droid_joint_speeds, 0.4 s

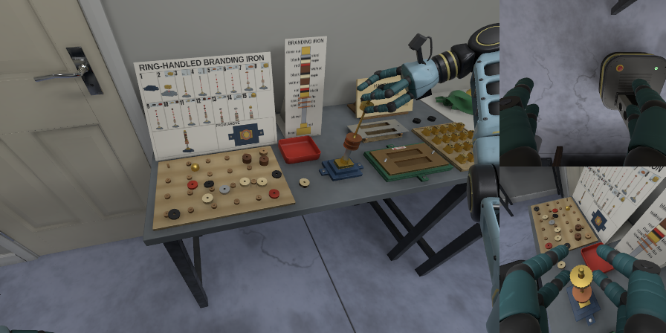R joints 66 48 -11 48 93 -107 20, 570 -402 1030, 31 78 -54, 93 -37 0, 32, tips 19 -24 131, 19 24 131, -19 19 132, -19 -23 132. L joints 85 114 -105 144 -105 76 -59, 251 369 789, 0 0 -100, 0 -100 0, 112, tips 19 66 131, 19 -66 131, -19 -66 131, -19 66 131. Torso joints 599. Base. Head -12 45. Camera 132 -17 1302, 69 -15 -71, -21 -98 0

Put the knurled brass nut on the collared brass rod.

[-0.39, -0.01, 0.10, 0.06, 0.03, 0.17, -0.21, 0.71, 0.000, 0.000, 0.000, 0.000, 0.000, 0.000, 0.000, 0.000, 0.000, 0.000, 0.000, 0.000, 0.00, 0.00, 0.00, 0.00, 0.00, 0.00, 0.00, 0.00, 0.000, 0.000, 0.000, 0.000, 0.000, 0.000, 0.000, 0.000, 0.000, 0.000, 0.000, 0.000, 0.000, 0.000, 0.000, 0.000, 0.00, 0.00]
